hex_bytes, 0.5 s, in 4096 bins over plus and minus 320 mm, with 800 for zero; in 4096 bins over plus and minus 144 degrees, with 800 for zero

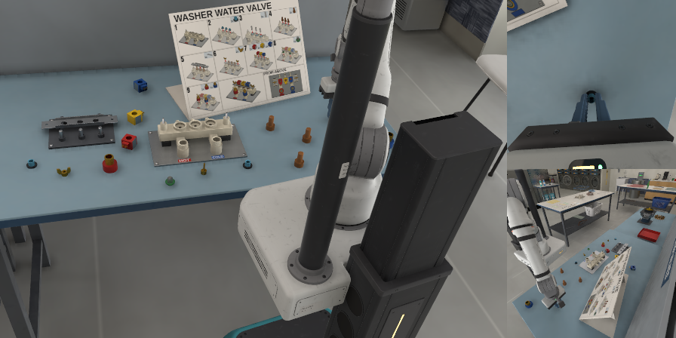R 319 872 1293, 0 100 0, 97 0 26, 14. Base. Camera 893, 6 65 76, 100 -9 0

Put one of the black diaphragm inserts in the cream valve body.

7E870772B800800800FFE800800800
